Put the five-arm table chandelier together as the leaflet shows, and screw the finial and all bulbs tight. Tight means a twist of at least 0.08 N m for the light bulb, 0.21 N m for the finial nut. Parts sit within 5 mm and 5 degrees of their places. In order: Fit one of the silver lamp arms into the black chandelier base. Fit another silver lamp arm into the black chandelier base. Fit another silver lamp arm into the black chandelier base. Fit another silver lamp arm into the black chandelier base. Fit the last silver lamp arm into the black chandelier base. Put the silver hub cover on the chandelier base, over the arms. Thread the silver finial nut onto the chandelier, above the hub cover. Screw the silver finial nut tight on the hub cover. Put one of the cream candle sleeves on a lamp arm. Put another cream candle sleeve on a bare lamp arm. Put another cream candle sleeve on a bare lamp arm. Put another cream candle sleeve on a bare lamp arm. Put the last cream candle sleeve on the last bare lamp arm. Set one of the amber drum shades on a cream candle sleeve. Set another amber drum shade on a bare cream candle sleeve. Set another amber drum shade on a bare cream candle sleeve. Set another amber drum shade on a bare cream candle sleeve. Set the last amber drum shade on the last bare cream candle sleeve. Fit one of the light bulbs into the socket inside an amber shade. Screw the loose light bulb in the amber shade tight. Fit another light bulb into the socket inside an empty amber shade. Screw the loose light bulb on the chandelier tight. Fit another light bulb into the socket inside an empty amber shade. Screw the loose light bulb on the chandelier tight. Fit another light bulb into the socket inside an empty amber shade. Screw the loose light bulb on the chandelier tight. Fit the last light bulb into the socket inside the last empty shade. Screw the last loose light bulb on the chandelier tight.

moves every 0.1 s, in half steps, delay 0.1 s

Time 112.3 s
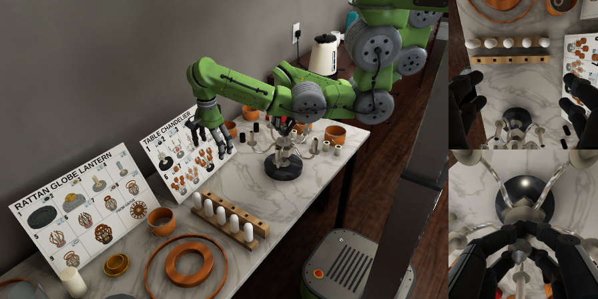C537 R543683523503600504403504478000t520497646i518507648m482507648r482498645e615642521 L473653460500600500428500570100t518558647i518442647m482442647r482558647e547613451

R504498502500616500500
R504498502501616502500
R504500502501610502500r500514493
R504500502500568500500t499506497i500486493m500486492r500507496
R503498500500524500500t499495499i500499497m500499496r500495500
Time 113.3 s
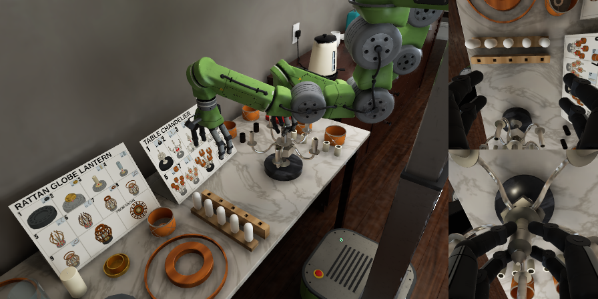C537 R543683524505600499442504581015t519484646i518515646m482516647r482486646e614644522 L473653460500600500428500570100t518558647i518442647m482442647r482558647e547614451

Rt500501500r500499500
Rr500502500
hold
hold
hold
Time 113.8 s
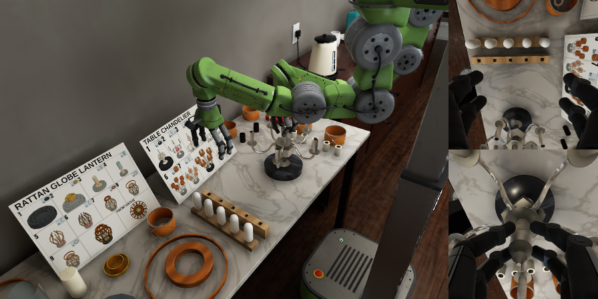C537 R543683524505600499441504581017t519484646i518516646m482517647r482483647e614644522 L473653459500600500428500570100t518558647i518442647m482442647r482558647e547614451

hold
hold
hold
R502500499
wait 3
R504496499500456503500
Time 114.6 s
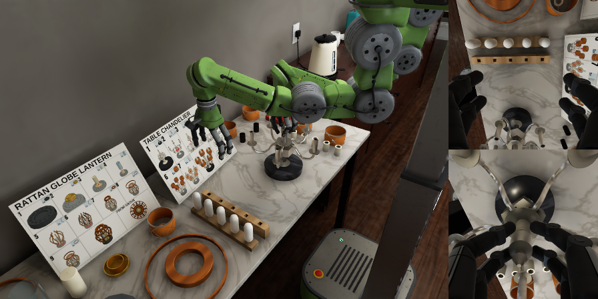C537 R543684523505600499441504581017t519484646i518516646m482517647r482483647e614644522 L473653459500600500428500570100t518558647i518442647m482442647r482558647e547614451

R506496498500410503500
R507496496500392503500
R507494499498392504500
R506494500498390504500
R506496500497390503500
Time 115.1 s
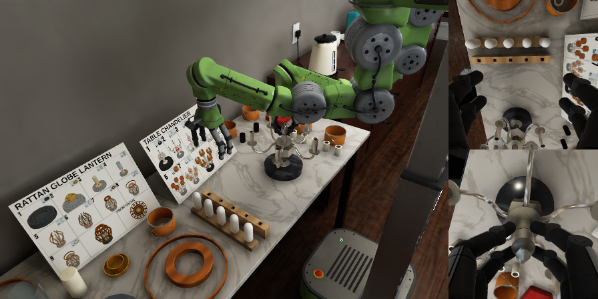C537 R544683523502600501401501511017t519484646i518516646m482517647r482483647e617643521 L473653459500600500428500570100t518558647i518442647m482442647r482558647e547614451

R506498500497390503500
R504496502498392501500
R503496503500392500500
R501498502500390500500
R503500500500390500500
